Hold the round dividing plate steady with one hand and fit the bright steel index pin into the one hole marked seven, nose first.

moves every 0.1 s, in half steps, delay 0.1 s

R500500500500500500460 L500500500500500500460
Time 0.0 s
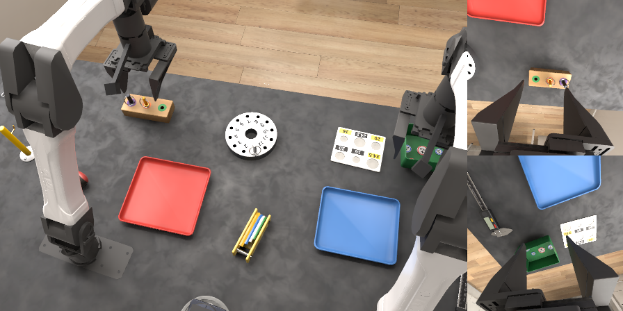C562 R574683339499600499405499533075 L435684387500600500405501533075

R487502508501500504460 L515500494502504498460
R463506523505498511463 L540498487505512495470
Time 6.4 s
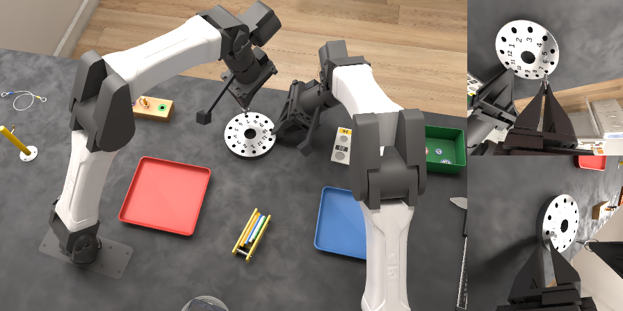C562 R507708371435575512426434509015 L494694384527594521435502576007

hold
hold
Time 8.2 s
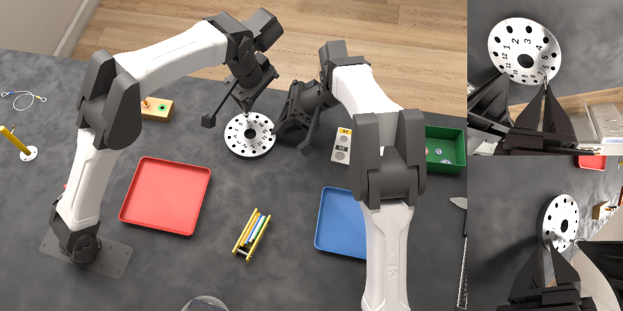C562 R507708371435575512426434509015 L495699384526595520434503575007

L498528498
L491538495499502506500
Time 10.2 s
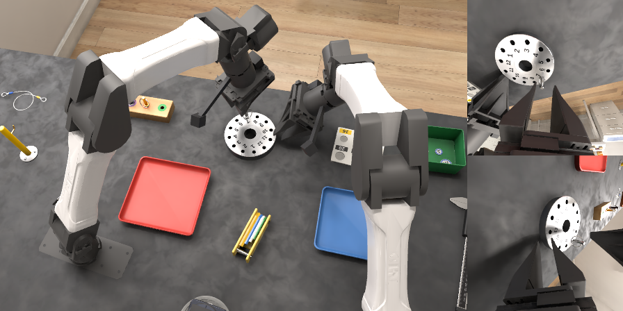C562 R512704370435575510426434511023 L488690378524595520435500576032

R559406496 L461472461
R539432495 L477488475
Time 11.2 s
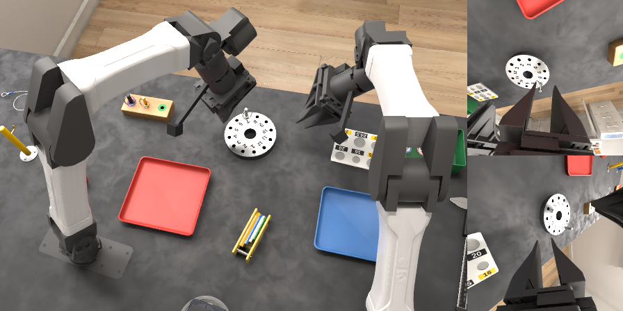C562 R522692369435575512426434511023 L481686372524595520435501576032

hold
hold
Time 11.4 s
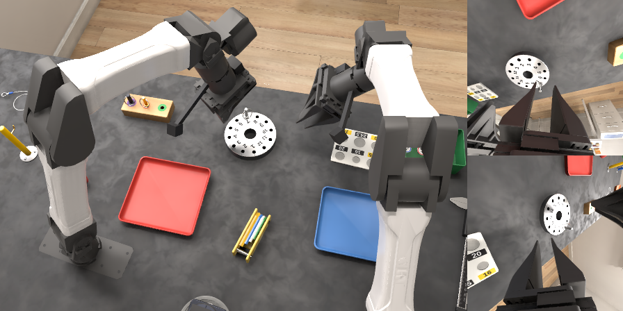C562 R522692369435575512426434511023 L481686372524595520435501576032

done
